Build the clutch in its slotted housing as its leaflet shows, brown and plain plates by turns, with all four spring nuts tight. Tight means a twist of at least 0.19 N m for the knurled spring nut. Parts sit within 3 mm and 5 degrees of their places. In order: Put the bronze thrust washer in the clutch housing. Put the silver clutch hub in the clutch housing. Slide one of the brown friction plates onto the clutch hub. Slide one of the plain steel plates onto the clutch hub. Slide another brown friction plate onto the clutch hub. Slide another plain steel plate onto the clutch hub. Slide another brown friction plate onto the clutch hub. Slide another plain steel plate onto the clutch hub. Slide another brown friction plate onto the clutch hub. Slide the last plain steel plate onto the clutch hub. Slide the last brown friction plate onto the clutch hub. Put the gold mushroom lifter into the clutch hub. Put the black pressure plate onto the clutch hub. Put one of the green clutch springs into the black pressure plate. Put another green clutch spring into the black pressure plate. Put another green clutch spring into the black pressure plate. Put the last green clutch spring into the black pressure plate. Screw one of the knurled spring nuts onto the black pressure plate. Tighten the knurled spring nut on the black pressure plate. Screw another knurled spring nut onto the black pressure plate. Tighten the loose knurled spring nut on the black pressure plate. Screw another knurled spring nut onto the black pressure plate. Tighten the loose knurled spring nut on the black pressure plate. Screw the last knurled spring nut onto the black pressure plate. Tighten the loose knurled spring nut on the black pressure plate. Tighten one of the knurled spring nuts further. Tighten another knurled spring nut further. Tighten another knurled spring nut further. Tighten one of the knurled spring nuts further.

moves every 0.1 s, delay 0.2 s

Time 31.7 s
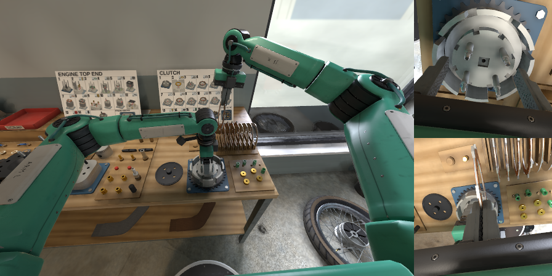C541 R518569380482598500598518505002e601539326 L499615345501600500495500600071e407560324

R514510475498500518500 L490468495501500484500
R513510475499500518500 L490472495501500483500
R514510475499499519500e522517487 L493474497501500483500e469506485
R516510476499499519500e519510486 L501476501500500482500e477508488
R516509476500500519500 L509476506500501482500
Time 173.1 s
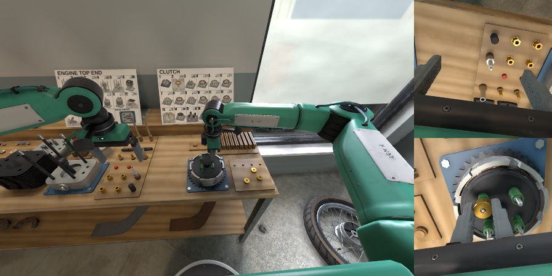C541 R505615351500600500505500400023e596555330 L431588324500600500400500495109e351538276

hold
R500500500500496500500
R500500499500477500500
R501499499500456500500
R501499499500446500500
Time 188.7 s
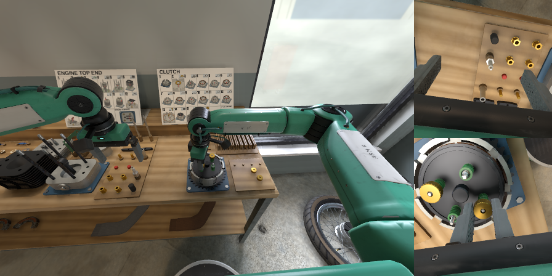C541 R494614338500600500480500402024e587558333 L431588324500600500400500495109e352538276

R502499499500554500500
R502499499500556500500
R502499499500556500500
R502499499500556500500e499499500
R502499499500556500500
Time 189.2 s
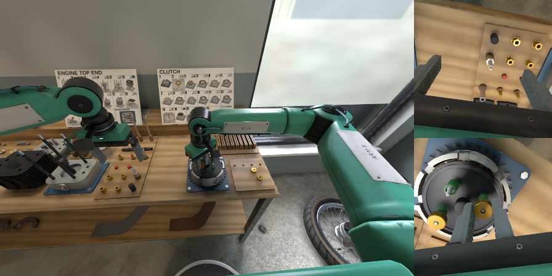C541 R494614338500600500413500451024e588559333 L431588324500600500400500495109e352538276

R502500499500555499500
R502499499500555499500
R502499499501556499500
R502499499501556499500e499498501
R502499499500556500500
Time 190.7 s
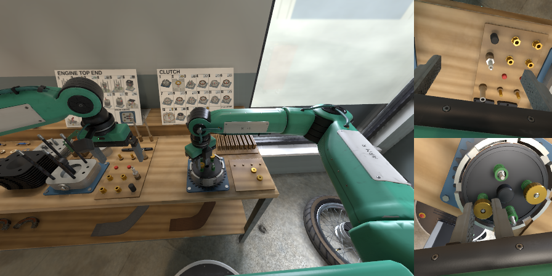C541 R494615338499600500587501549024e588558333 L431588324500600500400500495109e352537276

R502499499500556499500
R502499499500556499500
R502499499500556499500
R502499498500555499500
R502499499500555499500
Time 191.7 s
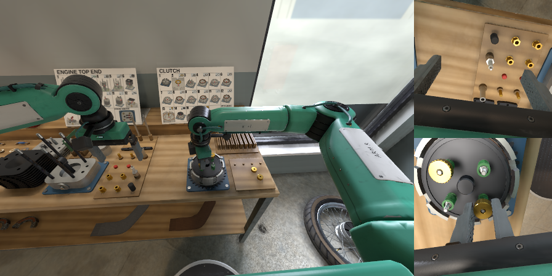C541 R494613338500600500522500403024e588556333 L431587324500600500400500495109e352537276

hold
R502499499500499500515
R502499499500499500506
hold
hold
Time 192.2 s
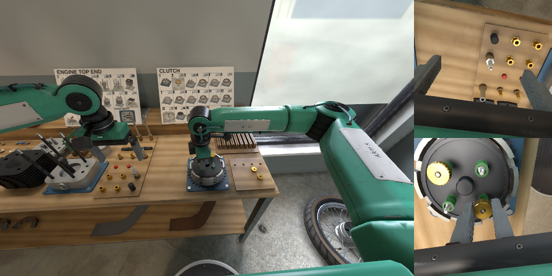C541 R494613338500600500522500402039e588556333 L431587324500600500400500495109e352537276

R500500499500496500500
R500499499500477500500
R500499499500456500500
R501499499500446500500
R501499499500445500500
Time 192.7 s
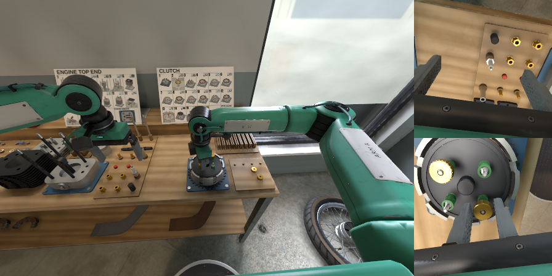C541 R494613338500600500554500416030e588556333 L431587324500600500400500495109e352537276

R501499499500445500500
R501499499500445500500
R501499499500445500500
R501499500500445500500e501499500
R501499500500445501500
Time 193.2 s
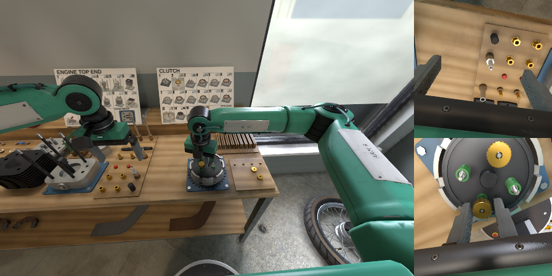C541 R494613338501600500600499504030e587557333 L431587324500600500400500495109e352537276

R501499499500445501500
R501500499500444500500
R501499499500444500500
R501499499500445500500
R501499499500445500500
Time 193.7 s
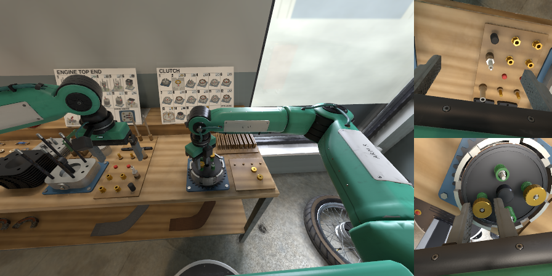C541 R494613338500600500546500589030e587557333 L431587324500600500400500495109e352537276

R501499499500445501500e499500500
R501499499500445501500
R501500499500445500500
R501500499500445500500
R500499499500445500500
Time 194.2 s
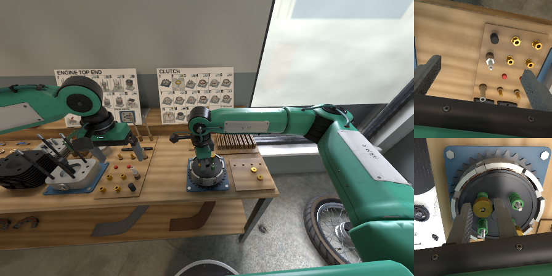C541 R494614338500600500456500590030e588558333 L431587324500600500400500495109e352537276

R501499499500445500500
R501499499500445500500
R501499499499445500500
R501499499500444500500
R500499499500444500500
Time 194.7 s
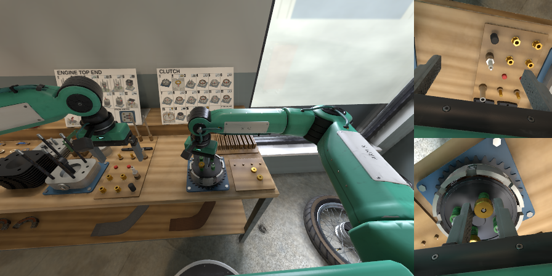C541 R494614338500600500400500496030e588559333 L431587324500600500400500495109e352537276

R500499499500445500500e499497500 Le501500501
R501499499500445500500
R501499499500445500500
R501499500500453500480
R501499500500491500500
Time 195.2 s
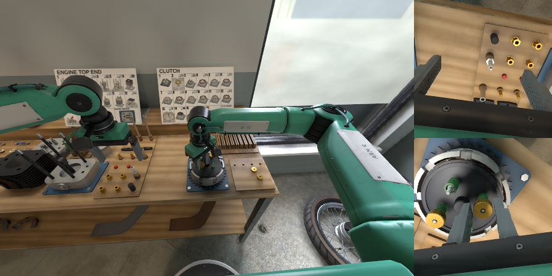C541 R494613338500600500445500417030e587558333 L431587324500600500400500495109e352537276

R501499499500532500500
R501499499501552500500
R501499499501556500500
R501499500500556500500
R501499500500555500500e499497500
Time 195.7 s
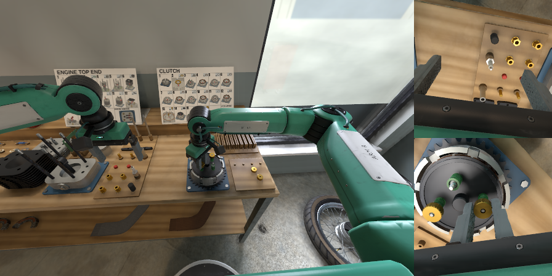C541 R494613338500600500425500434023e587559333 L431587324500600500400500495109e352537276

R502499500500555500500
R502499499501555500500
R502499499501555499500
R502499500500555499500
R502499500500556500500
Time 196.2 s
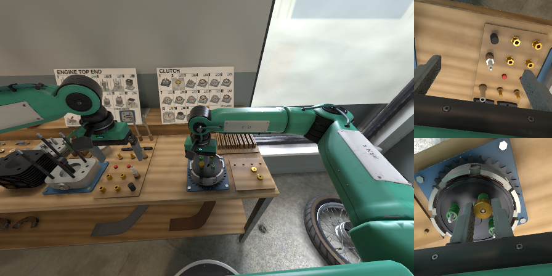C541 R494613338500600500405500532023e588558333 L431587324500600500400500495109e352537276

R502499499500556500500
R502499499500555499500e500496500
R502499499500555499500
R502499499500555499500
R502499499500555500500
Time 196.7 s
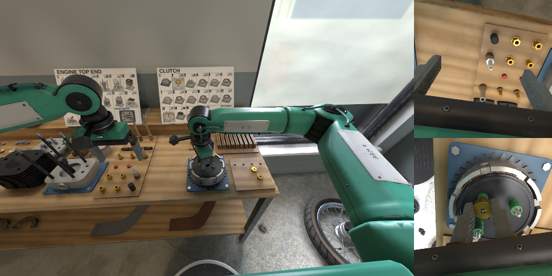C541 R494612338500600500481500598023e588556333 L431586324500600500400500495109e352536275

R502499499500555500500
R502499499500556499500
R502499499500556499500
R502499499500555499500
R502499499500555499500
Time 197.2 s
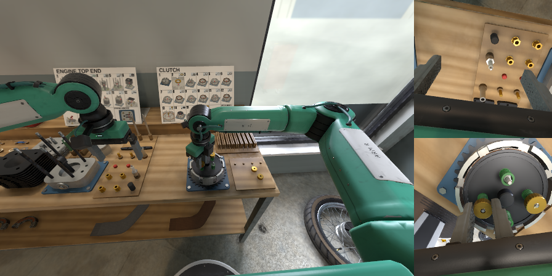C541 R494612338500600500582500557023e588556333 L431586324500600500400500495109e352536275

R502499499500555499500
R502499499500555499500
R502499499500555499500
R501499499500556499500
R501499499500556499500
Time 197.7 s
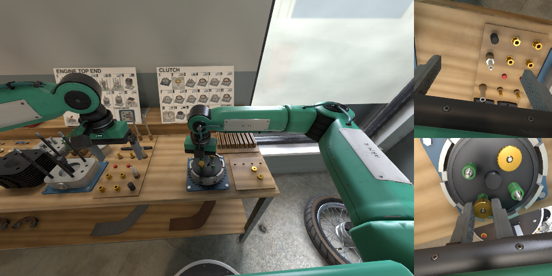C541 R494612338500600500591500458023e588556333 L431586324500600500400500495109e352536275

R501499499500555500500e500495500
R501499499500551500500
R501499499500532500500
R501499499500511500500
R501499499500502500500
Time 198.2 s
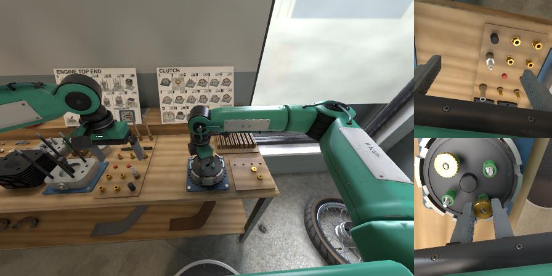C541 R494613338500600500526500403023e587555333 L431586324500600500400500495109e352536276

hold
hold
R501499499500500500515
R501499499500500500507
hold
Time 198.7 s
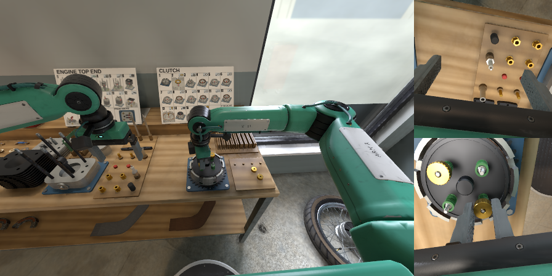C541 R494613338500600500522500402027e587555333 L431586324500600500400500495109e352536275

hold
R501499499500496500500
R501499499500476500500
R501499499500456500500
R501499499500447500500
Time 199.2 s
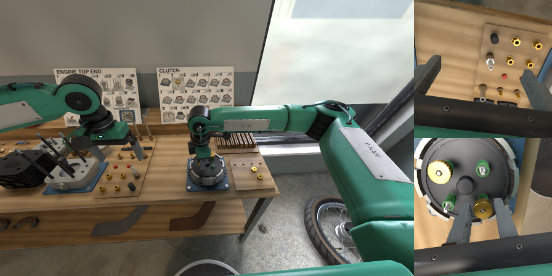C541 R494613338500600500536500407030e587555333 L431586324500600500400500495109e352536275

R501499499500445500500
R501500499500445500500
R501500499500445500500
R501499500500444500500
R501499500500444501500
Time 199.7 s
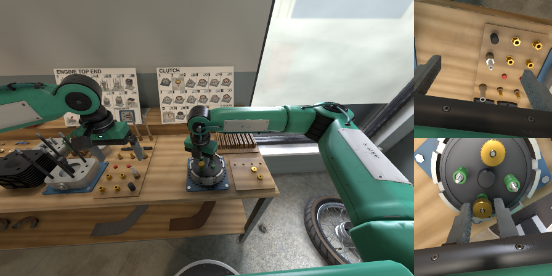C541 R494613338500600500599499483030e587557333 L431586324500600500400500495109e352536275

R501499499500445501500e500500500
R501499499500445500500 Le501500502
R501499499500445500500
R501500499500445500500
R501499499500445501500e499499500
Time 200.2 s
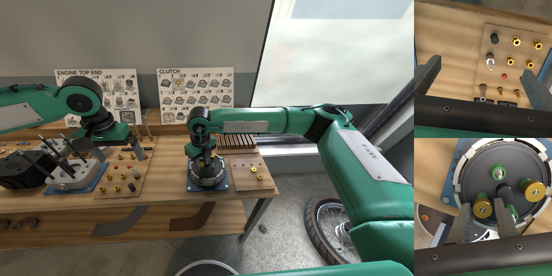C541 R494613338500600500564500577030e587558333 L431587324500600500400500495109e352537276

R501499499500445500500
R501499499500445500500
R501500499500445500500
R501499499500445500500
R501499499499445500500
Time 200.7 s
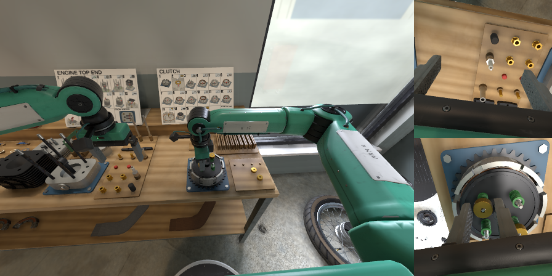C541 R494614338500600500465500594030e587558333 L431587324500600500400500495109e352537276

R501499499499444500500
R501499499500444501500
R501499499500445501500
R501499499500445500500
R501499499500445500500
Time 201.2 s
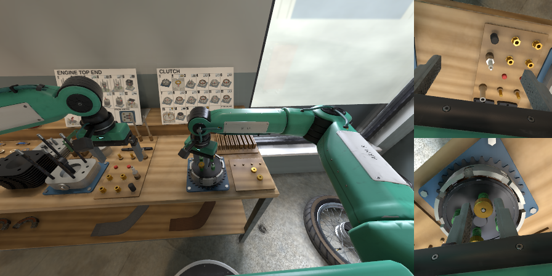C541 R494614338500600500401500517030e588559333 L431587324500600500400500495109e352537276

R501499499500445500500e499498500 Le501500501
R501499499500445500500
R501499499500445500500
R501500499500445500500
R501500499500452500479
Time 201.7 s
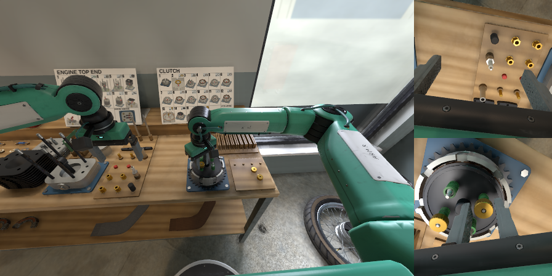C541 R494614338500600500444500417030e588558333 L431587324500600500400500495109e352536275

R501499499500491500500
R500499499500533500500
R501499500500552500500e498497500
R501499500500555500500
R501499500501555500500
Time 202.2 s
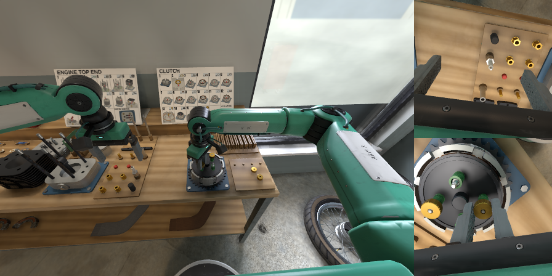C541 R494614338500600499425500434023e587558333 L431587324500600500400500495109e352536275

R501499500501556500500
R501499500500556500500
R502499500500555500500
R502499500501555499500
R502499500501555499500
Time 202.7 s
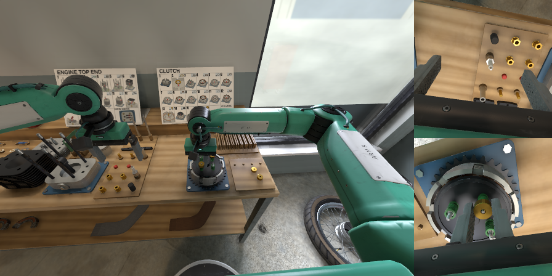C541 R494614338500600499402500522023e588558333 L431587324500600500400500495109e352536276

R502499500500555499500e500497500
R502499500500556500500
R502499500501556500500
R503499499500555499500
R503499499500555499500
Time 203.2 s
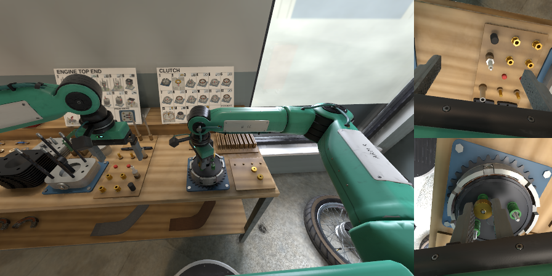C541 R494613338500600500481500598023e587557333 L431586324500600500400500495109e352536275

R503499499500555499500
R503499499500556499500
R503499499500556499500
R502499499500555499500e500496500
R502499499500555499500
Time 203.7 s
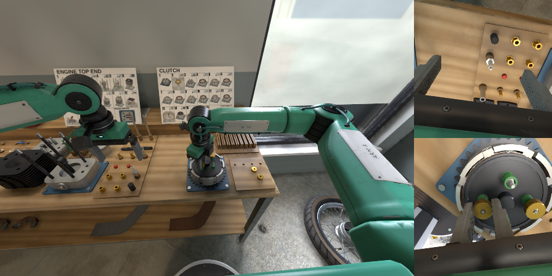C541 R494613338500600500568500573023e588558333 L431586324500600500400500495109e352536275

R502499498500555499500
R502499498500555500500
R502499498500555500500
R502499498500555499500
R501499498500555499500
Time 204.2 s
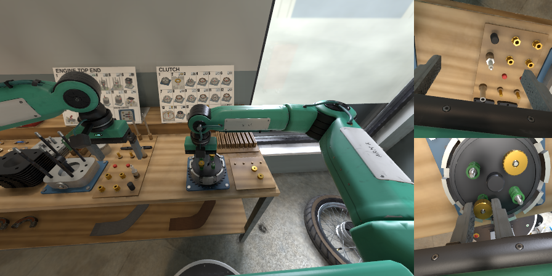C541 R494612338500600500598500478023e588555333 L431585324500600500400500495109e352536275

R501499498500556499500
R501499499500556500500
R501499499500551500500
R501499499500532500500
hold
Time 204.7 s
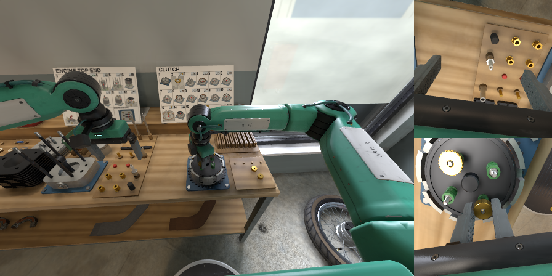C541 R494612338500600500532500405023e587555333 L431585324500600500400500495109e352536275

hold
R501499499500500500500
R501499499500500500515
R501499499500500500507
R501497499
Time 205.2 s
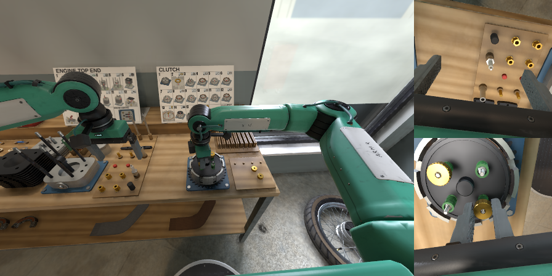C541 R494612338500600500522500402036e588555333 L431585324500600500400500495109e352536275

R503489499
R508481500500498500506
R525483503500488500500
R543490504500475500500
R553495505500463500500
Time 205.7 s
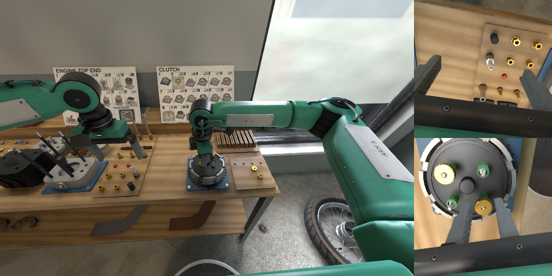C541 R499606339500600500530500404036e593552331 L431585324501600500400501495109e352536275

R555498506500455500500
R554500506500451500500
R554500506500450500500
R554499506500451499500e541501472
R553500506500451499500
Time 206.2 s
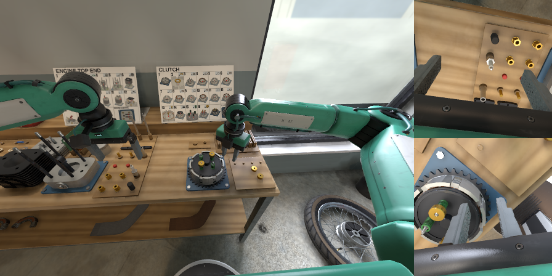C541 R528605343499600500590500457036e618555319 L431585324500600500400500495109e352536275

R551504506500450500500
R548511505500450500500
R533524503500451500500
R516535501500452500500e508513491
R505534501501459499500
